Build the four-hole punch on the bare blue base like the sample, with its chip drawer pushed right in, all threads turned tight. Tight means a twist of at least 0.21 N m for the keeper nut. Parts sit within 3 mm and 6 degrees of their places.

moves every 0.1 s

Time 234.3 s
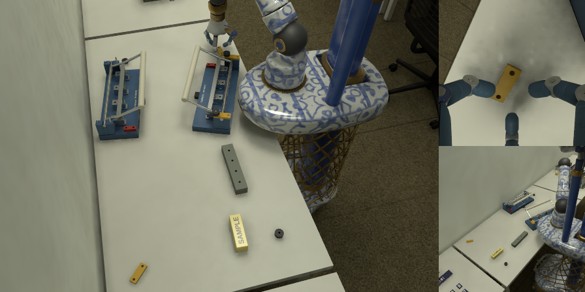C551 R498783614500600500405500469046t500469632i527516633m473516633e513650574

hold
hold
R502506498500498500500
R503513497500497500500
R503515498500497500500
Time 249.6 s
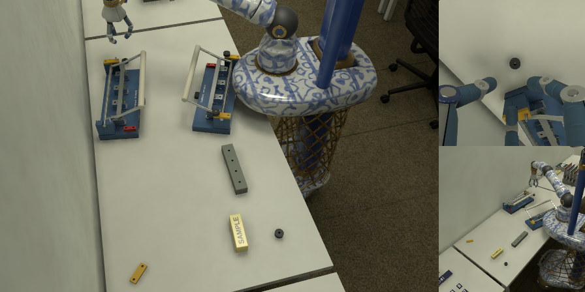C551 R398754597497600502564503423046t500469646i527515646m474515646e475676568

R501537502500490500500
R501540501500496500500
R500538500
R499527500
R500512500
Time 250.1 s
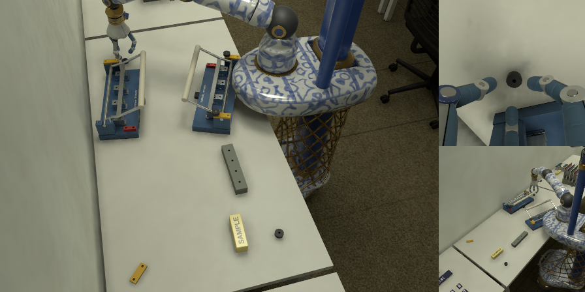C551 R398775598497600501574503433046t500469646i527516647m474515646e472686570

hold
hold
hold
hold
R501511500
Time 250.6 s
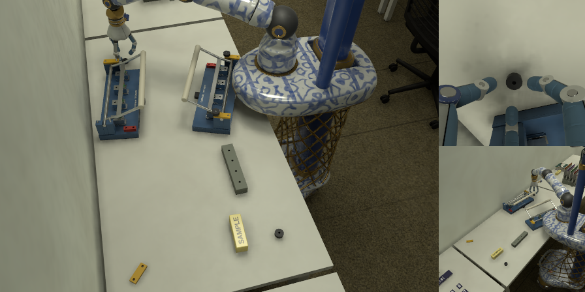C551 R398776597497600501574503432046t500469646i527516647m474515646e472686570

R502521499500500499500
R501521499
R501515500
R501508500
R500502500
